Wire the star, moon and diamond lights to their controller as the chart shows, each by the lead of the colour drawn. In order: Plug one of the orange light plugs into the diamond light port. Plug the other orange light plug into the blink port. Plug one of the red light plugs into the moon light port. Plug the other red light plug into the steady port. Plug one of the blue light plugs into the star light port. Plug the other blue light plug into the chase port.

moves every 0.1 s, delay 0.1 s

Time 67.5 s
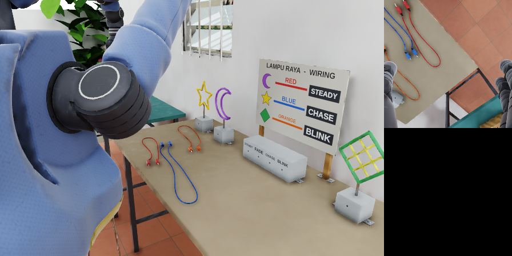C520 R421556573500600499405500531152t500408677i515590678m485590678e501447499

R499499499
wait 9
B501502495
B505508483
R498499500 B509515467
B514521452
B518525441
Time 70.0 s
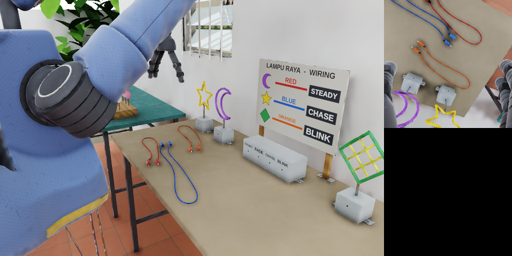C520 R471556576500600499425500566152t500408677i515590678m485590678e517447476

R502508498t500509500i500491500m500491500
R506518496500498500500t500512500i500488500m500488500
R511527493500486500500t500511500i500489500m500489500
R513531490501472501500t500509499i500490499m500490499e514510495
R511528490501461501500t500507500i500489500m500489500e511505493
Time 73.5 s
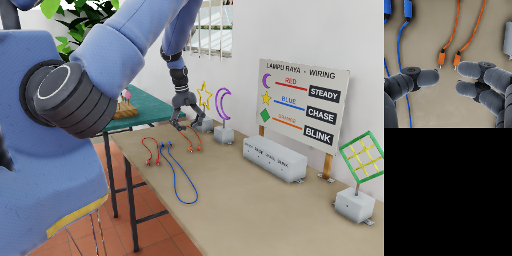C520 R496613559515599505594484532023t500476658i515522660m485522660e510447483

hold
R498498500
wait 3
R499507500e513513503
R499516501e525526505
R499526502500499500500e534540508
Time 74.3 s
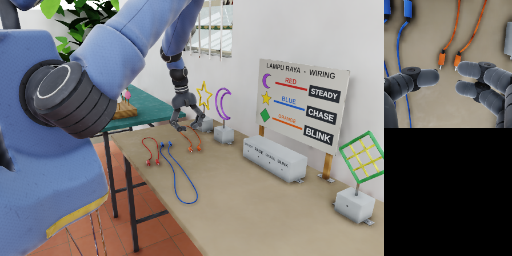C520 R496615560515599505594484531023t500476658i515522660m485522660e511449483

R499532503e538549508
R499535502501499500500e538554508
R499533501e534554507
R499528501e521540508
R499523500e508526509
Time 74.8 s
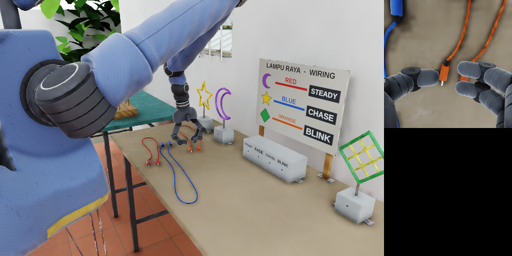C520 R496632561514599505593485533023t500477658i515522660m485522660e530473487

R498515501
R498509500
hold
R500500500
R500499500
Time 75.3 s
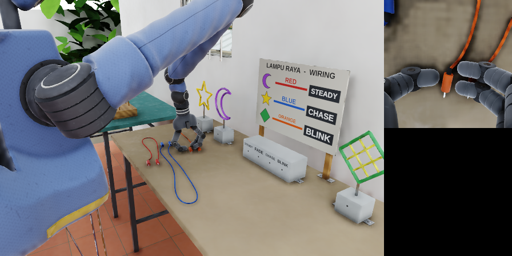C520 R496638561515599506593484533023t500477658i515522660m485522660e532480490

hold
Rt500504500i500496500m500496500
Rt500505500
R498499499i500496500m500496500
R498500499t500503500i500496500m500496500
Rt500503500i500496500m500496500
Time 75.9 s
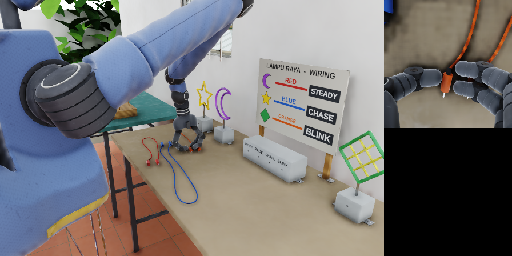C520 R496639561515599506593484533015t500481658i515518660m485518660e532480490

Ri500496500m500496500
Rt500499500i500500501m500500501
Rt500502499i500498499m500498499
Rm500498499
Ri500497499
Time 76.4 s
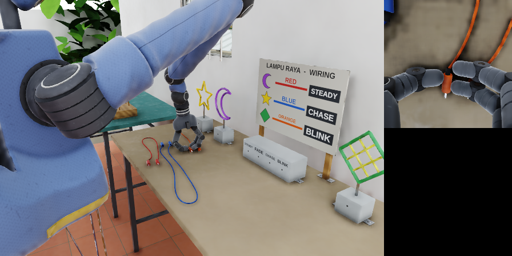C520 R496639561515599506593484533010t500483658i515515660m485515660e532480490

R499499500
Rt500502499m500498499
hold
hold
hold
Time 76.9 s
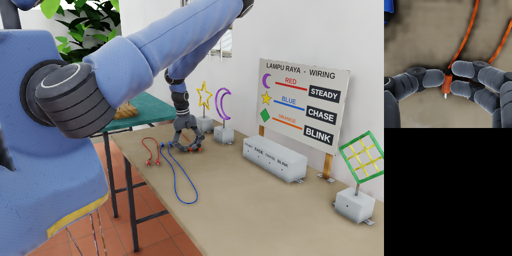C520 R496639561515599506593484533008t500484658i515514660m485514659e532480490

R499496500
R499487499
R501478497500503500500
R508470486499516501500i500498499
R516468474499530501500
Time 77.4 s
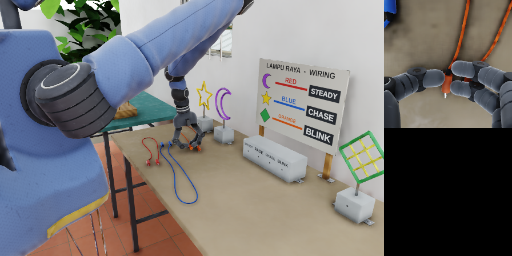C520 R497634560515599506594484531007t500484658i515514660m485514659e532477487

R522477466499541502500e521495469
R524490464499546502500e525505470
R523498465499548502500e527512470
R521500467499548502500e527515469
R520501468500548502500e527516466
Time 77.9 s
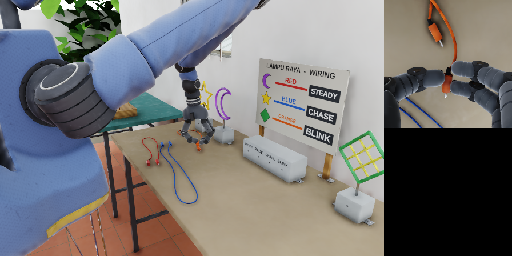C520 R508625544512599495591487461007t500484658i515513660m485514659e544475471

R520500469500548502500e527517463
R520500470500548501500e527518461
R519500471500548501500e525518460
R518500472501547501500e524518456
R518500472501547501500e522518453
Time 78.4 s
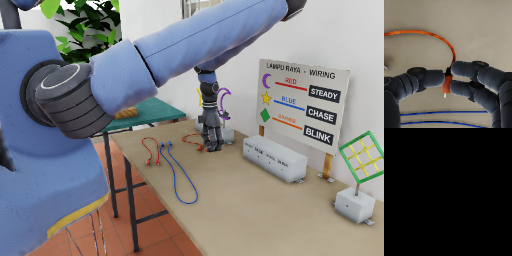C520 R520626527501600490527490404007t500484658i515513660m485514659e558483450

R518500472501548500500e520518452
R518500472501548500500e517517452
R517499472501547500500e515517451
R518499472501547499500e513517450
R517500471501547499500e510516451
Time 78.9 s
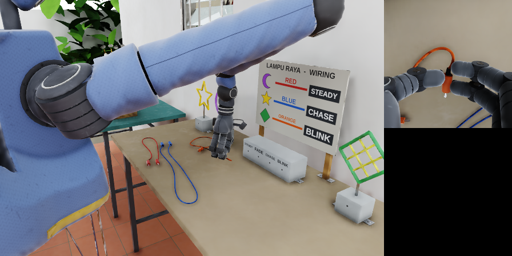C520 R530626513494600496442493419007t500484658i515513660m485514659e569492424

R517500471501547499500e508516451
R518499471500548499500e506515453
R519500470500548498500e503513457
R519500469500548498500e501513457
R520500468499547498500e501514457
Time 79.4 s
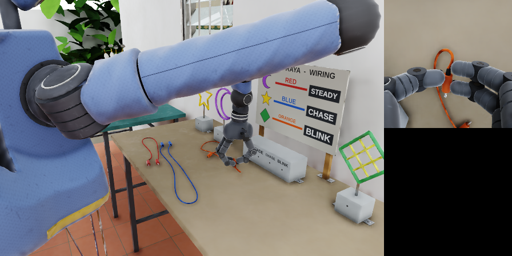C520 R542627496497600503400497502007t500484658i515513660m485514659e573501394

R523500466499547499500e499515457
R525501466499547499500e497513460
R530504471498544498500e498513469
R533506479498537498500e499512478
R527506492499522499500e500507491
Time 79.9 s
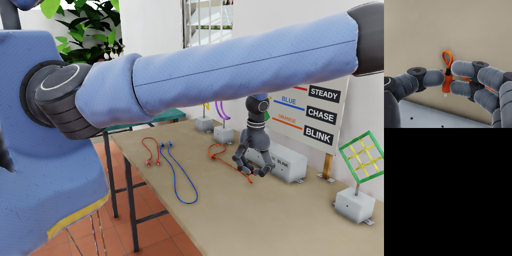C520 R555628480501600503430499572007t500484658i515513660m485514659e572506378

R517505501499508499500
R508501504
hold
hold
hold
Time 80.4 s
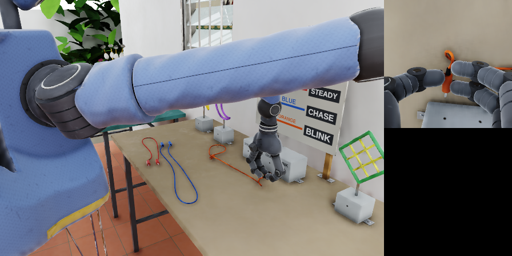C520 R564631479502600501446500584007t500484658i515513660m485514659e572508377

hold
hold
R498498501
R498498501501500500500
hold
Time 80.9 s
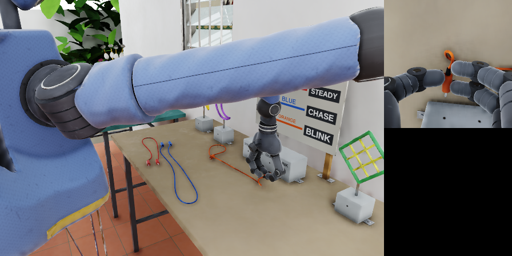C520 R564630479503600501446500584007t500484658i515513660m485514659e572508377

hold
hold
hold
hold
Rt500502500i500498500m500498500
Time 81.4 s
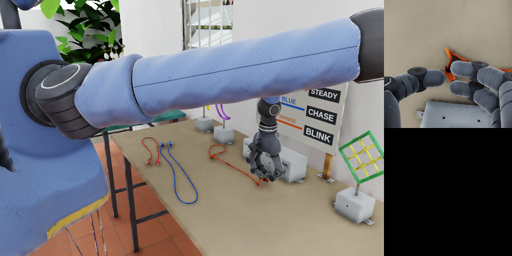C520 R564630479503600502446500584005t500485657i515513659m485513659e572508376

Rt500502500i500498500m500498500
Rt500503501i500496501m500497501
Rt500503501i500496501m500497501
Rt500503501i500496501m500496501
Rt500504501
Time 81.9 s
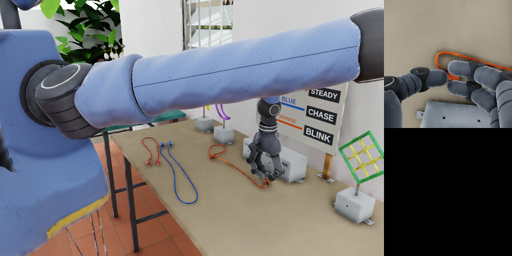C520 R564630479503600502446500584000t500488658i515509660m485510660e572508376

R500498501t500503499i500497499m500497499
R503498503500501500500t500508495i500492496m500493496
R503499503t500513491i500488493m500489493
Rm500490494
R499498500500500499500t500506497i500495497m500495498
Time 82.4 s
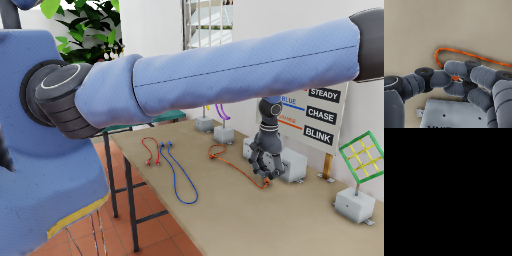C520 R565631480502600502447500585000t500494656i515503658m485504658e572508377

Rt500501500i500499500m500499501
Rt500498501i500502500m500501501
Rt500497501i500503501m500502501
Rt500498501
Ri500501500
R499497500
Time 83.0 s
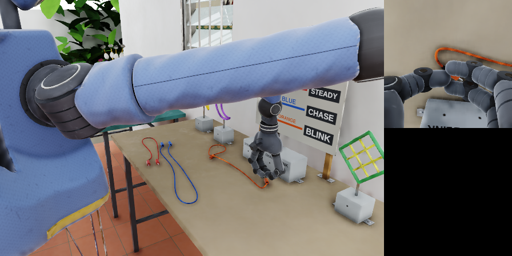C520 R565630480503600502447500585000t500492657i515506660m485506659e572508377

R499491500t500503499i500497499m500498499e500495499
R499484500t500508495i500493496m500493496e500487499
R498477500t500513492i500489494m500489494e500482499
R498473500t500507496i500494497m500493497e500481498
R499474500t500502499i500498499m500498499e500481498
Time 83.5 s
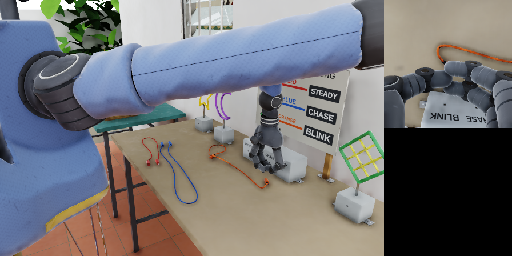C520 R565623480503600502447500585000t500495656i515504658m485504658e572502377

R499478500t500498501i500501501m500501501e500481499
R498480500t500497501i500503501m500503501e500482499
R498481500i500502501m500502501e500484499
R499482500i500501500e501486499
R499478500t500501500e501483499
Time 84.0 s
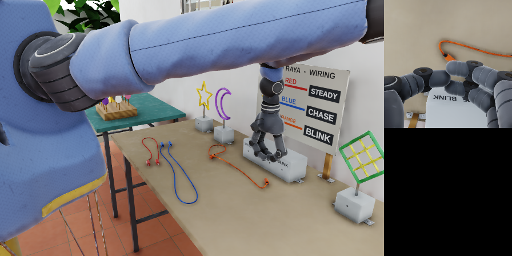C520 R565612480503600502447500585000t500492658i515506660m485506660e572492377

R498476500t500503498i500497498m500497498e500479499
R498478500t500509495i500493496m500493496e500480499
R499480500e500483499
R499484500t500503499i500497499m500497499e501485500
R498491500t500498501i500501501m500501501e501490500
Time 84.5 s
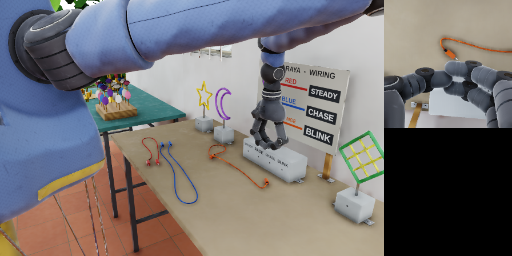C520 R565601480503600502447500585000t500494656i515505658m485505659e572481377

Rt500497501i500502501m500502501
Rt500498501
Ri500501500m500501500
R499497500t500501500i500499500m500499500
hold
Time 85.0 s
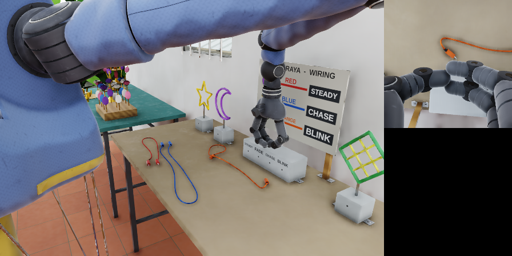C520 R565601480503600502447500585000t500492658i515506660m485506660e572478377

R499502500500495500500t500499500i500501500m500501500
R500507500499488500500t500492501i500508500m500508500
R501512500498477499500t500486501i500513500m500513500
R501516501497467498500t500486501i500514500m500514500e503502511
R500518501497461498500t500491500e503502512
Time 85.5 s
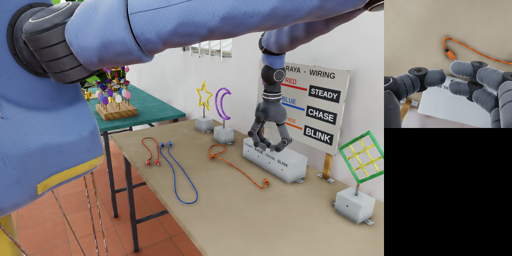C520 R566605480503600501427502569009t500483659i515514660m485514660e573479379

R500518501497460498500e503504510
R501517500498462497500t500499500e503514502
R500516499499465497500e503520497
R500514499499472498500
R500509500499482498500e502512498
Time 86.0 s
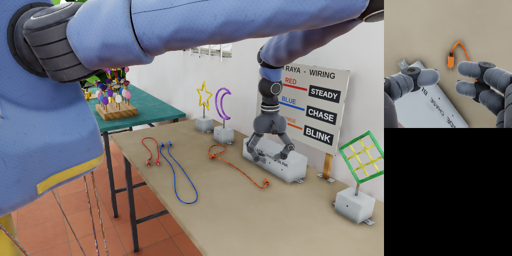C520 R567615480507600500400507506022t500476659i515521660m485521660e574483383

R499504500500491498500e501511496
R498501500
hold
R499498500500500500500
hold
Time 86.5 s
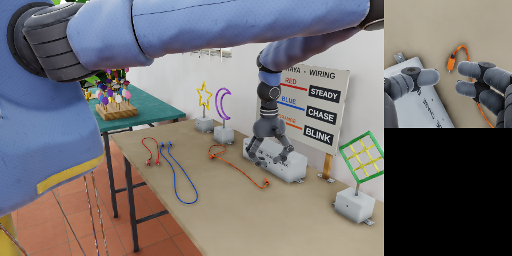C520 R567617480508600500401508494022t500477659i515522660m485521660e575486383

R499499500
R498505500500501501500
R498514500500502502500
R498526500500504504500
R498535499500506506500
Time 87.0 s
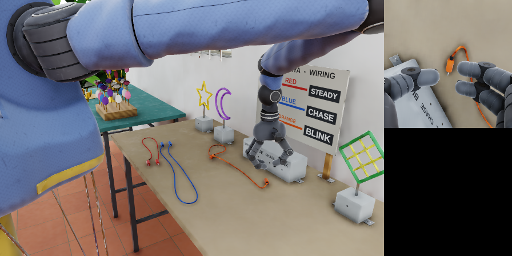C520 R567622480506600500400506496022t500477659i515522660m485521660e575488383

R498535499501505505500
R498530499e502525497
R498520499501501501500e501521498
R498512499e500514500
R499505500e500508499
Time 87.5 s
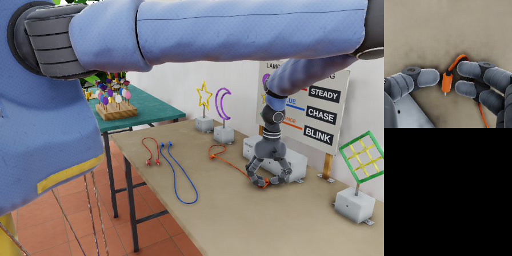C520 R566638480499600500400499502022t500477659i515522660m485521660e576499385

hold
Ri500500501
hold
hold
hold
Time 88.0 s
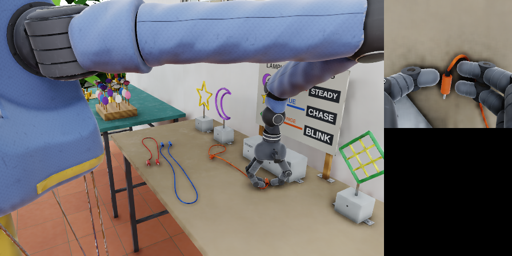C520 R566639480499600500400499502022t500476659i515522660m485521660e576500385

R499499502t500505500i500495500m500495500
hold
R499499502t500505500i500495500
Rt500504500i500495500m500496500
Rt500500499i500499500m500500501
Rt500502498i500497499m500497499
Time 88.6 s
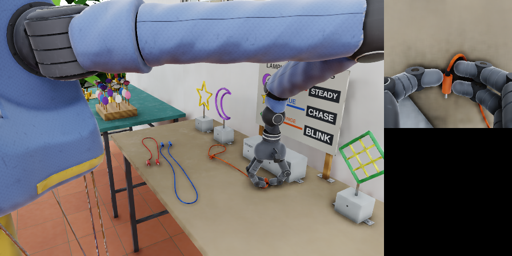C520 R566639481499600500400499502012t500482659i515517660m485517660e577500386

Rt500506496i500494497m500494497
Rt500509495i500491496m500491496
hold
R499499500t500506498
R499499499t500505498i500496498m500495498
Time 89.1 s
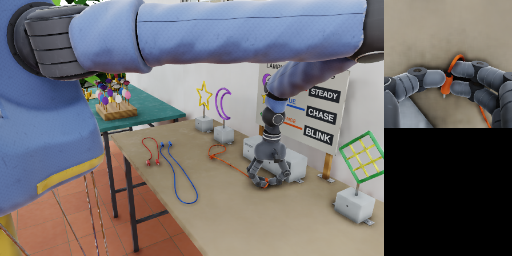C520 R566639481499600500400499502005t500485656i515513659m485513659e577500386

Rt500504499i500496499
Ri500497499m500496499
R499499500t500503499m500497499
Rt500502500i500498500m500497500
Rt500501500i500499500m500498500
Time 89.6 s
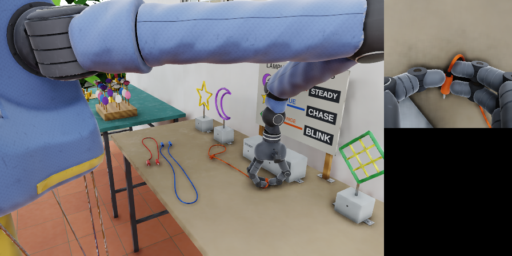C520 R566639480499600500400499502006t500485657i515513659m485514659e577500385

hold
Rt500504499i500497499m500496499
Rt500508496i500493497m500492497
Rt500513492i500489494m500488494
Rt500514492i500488494m500487494
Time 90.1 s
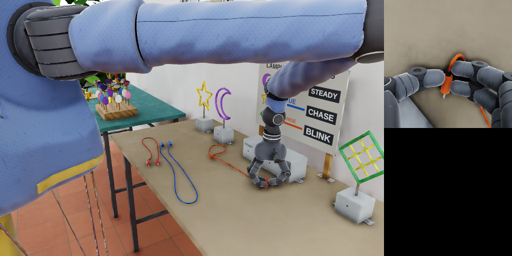C520 R566639480499600500400499502006t500485658i515512660m485513660e577500385

R499499500t500514492
R499498500
R499494500
R499485499m500487493
R501476494500502500500t500514492i500489494
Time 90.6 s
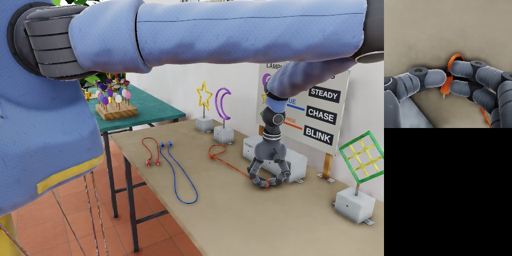C520 R566639480499600500400499502003t500486658i515511659m485513660e576500385

R505468480500507500500
R508469466500513500500
R513480454500519500500e487500447
R515493448500524500500e484505445
R516500446500527500500e482509446
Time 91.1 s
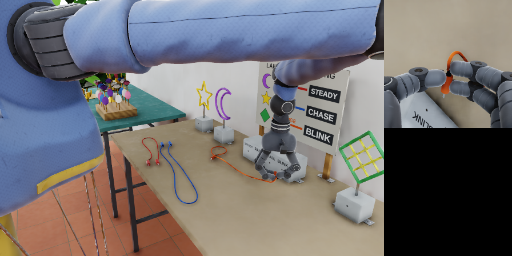C520 R571626467500600501402500520003t500486658i515511659m485513660e573497366

R515502447500527500500e480511446
R515502447500527500500e478511449
R515503446500527500500
R517502447500526499500
R520503451500523499500
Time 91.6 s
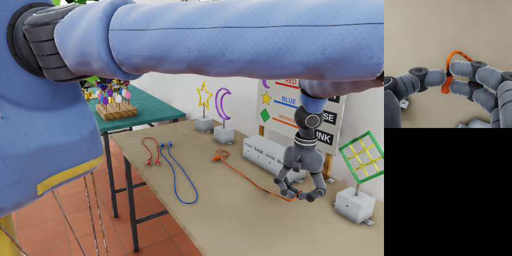C520 R581627439500600502424499565003t500486658i515511659m485513660e562503337

R525506461499519499500
R526507475499513499500
R521506492499506499500
R513503501t500513492m500487493
R505500503t500512493i500490495m500488494
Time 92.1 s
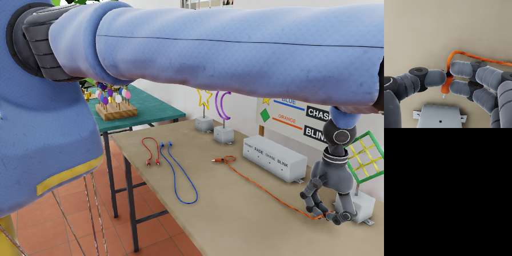C520 R593631422502600502446499584003t500486658i515511659m485513660e555507326

R500498501500500500500t500510494i500492496m500490495
hold
Rt500510495
R499499500500500499500
hold
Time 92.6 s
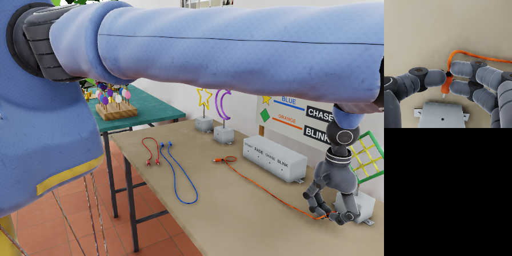C520 R595631423502600502446500584004t500486658i515511659m485513660e556507327

R498498500
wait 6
R499498500
hold
hold
hold
hold
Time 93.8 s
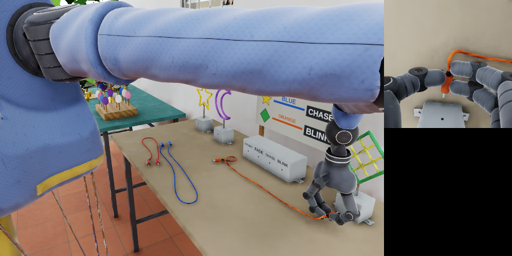C520 R595631423503600502446500584004t500486658i515511659m485513660e556507327

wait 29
R499498501
R502498502
R506498504500499500500
R510498506501497499500
R513498508501496498500e505496510
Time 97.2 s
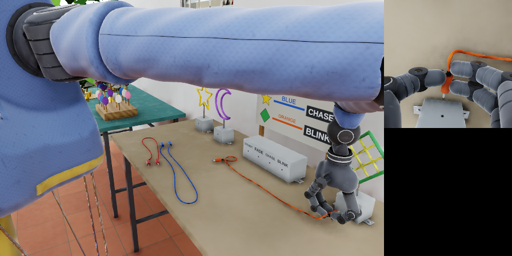C520 R597631424503600502445500584004t500486658i515511659m485513660e557507328

R515498508500496498500e506494512
R514498509500497499500
R511498507t500511494i500491496
R507497504500499499500
R504498503
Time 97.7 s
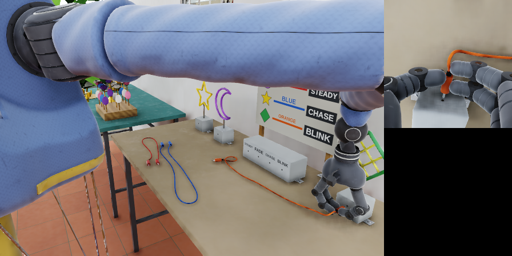C520 R604631428504600502441500581004t500486658i515511660m485513660e560504334

R503498503m500489495
R503498502
R503497502
R504498503t500512493i500490495m500489494
R504498503t500513492i500489494m500487493
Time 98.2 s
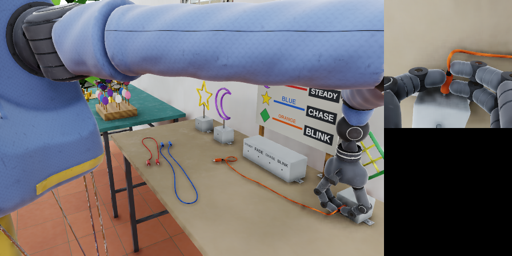C520 R607631429505600502441501580004t500486658i515511660m485513661e561504335

R504498503t500515491i500488493m500486492
R505498504
R506498504
R507498504
R507498504
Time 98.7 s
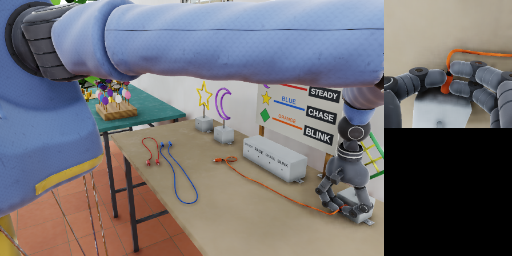C520 R608631430505600503441501580003t500486658i515511660m485513661e561504337

hold
R502498502
R500498502
R500498501
R499498501
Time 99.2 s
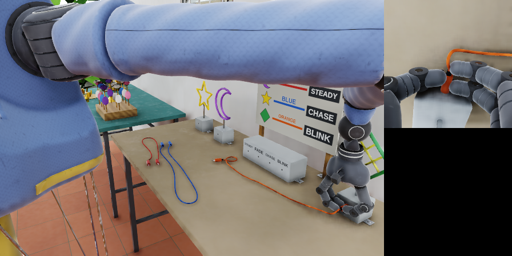C520 R608631430505600502441501580003t500486658i515511660m485513661e561504337

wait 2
R499499500m500487493
R498499500t500509494i500493496m500492495
Rt500499499i500503499m500501498
Rt500492501i500510500m500508499
Rt500491501i500511500m500509499
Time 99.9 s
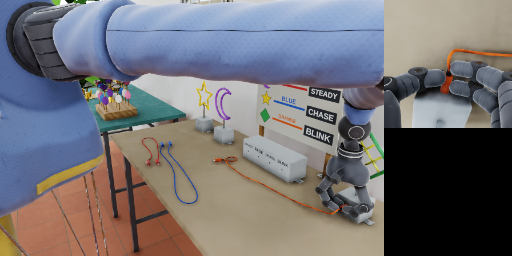C520 R608631430505600502441501580006t500485658i515513660m485514660e561504337

R498496500t500491502i500510501m500509501
R495488499t500496500i500504501m500504501
R491480501500499500500
R480475515500493500500t500501499i500499500
R469474530500485500500e505491510
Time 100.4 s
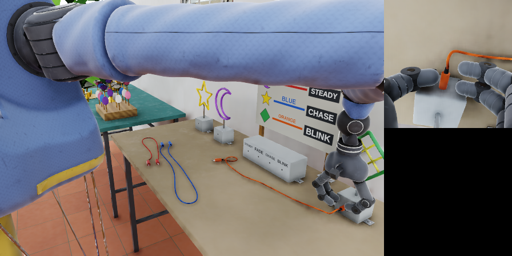C520 R606626431505600503439501579024t500476659i515523660m485522660e560504335

R464482542499477500500
R465491547499471501500
R464497549499466501500
R464497548500463501500e516490538
R465496548500461501500e516489541
